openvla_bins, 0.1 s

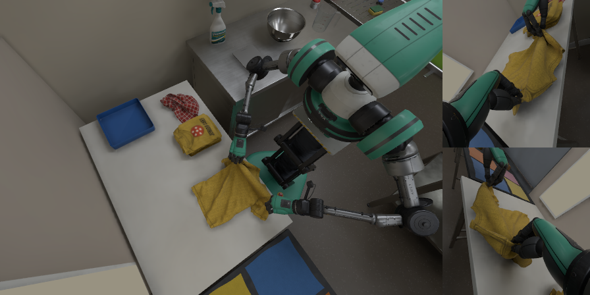R 88 67 1094, -9 62 78, -13 77 -62, 0, tips 12 42 125, 21 51 126, 1 51 126, -13 47 122, -28 49 109. L 232 265 1009, -22 39 89, 94 33 9, 0, tips 13 -42 125, 21 -51 126, 2 -50 126, -12 -47 122, -27 -49 110. Base. Camera 1916, 5 -43 -90

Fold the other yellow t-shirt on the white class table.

127 128 127 129 129 129 0 128 128 128 128 128 128 128 128 128 128 128 128 128 128 128 127 129 126 130 125 127 0 128 128 128 128 128 128 128 128 128 128 128 128 128 128 128 128 128 128
